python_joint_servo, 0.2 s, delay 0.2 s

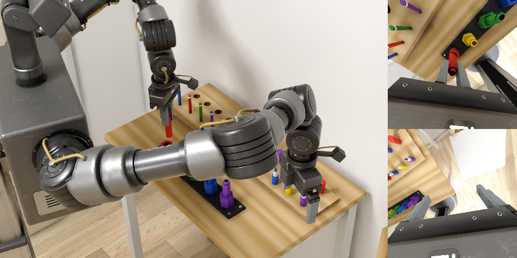R joints 118 34 -125 93 -70 22 146, 563 -320 213, 0 0 -100, 0 -100 0, 110. L joints 108 27 -116 130 -66 1 147, 407 190 137, 1 0 -100, -68 -73 -1, 19. Torso joints 715. Base. Camera 7 -1245 1316, 24 73 -64, 93 -35 -5
right.servo_j([2.052, 0.593, -2.187, 1.621, -1.220, 0.378, 2.543])
right.gripper.move(0.110)
left.servo_j([1.884, 0.465, -2.027, 2.269, -1.158, 0.015, 2.562])
left.gripper.move(0.019)
torso.move(0.715)
base.move(0.000, 0.000, 0.000)

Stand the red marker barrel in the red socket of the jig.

right.servo_j([2.051, 0.592, -2.187, 1.620, -1.219, 0.377, 2.542])
left.servo_j([1.834, 0.453, -2.040, 2.284, -1.150, -0.046, 2.583])
left.gripper.move(0.013)
